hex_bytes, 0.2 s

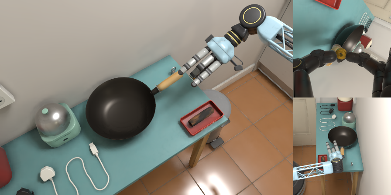R 119 744 513, -72 55 -42, -26 -78 -57, 17, tips 0 -23 158, 30 111 168, 0 17 160, -30 99 174. Base. Camera 894, -6 86 50, 100 7 0

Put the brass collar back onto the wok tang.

76471872D74378D993FCB800800800800800800800800800800800800800800800
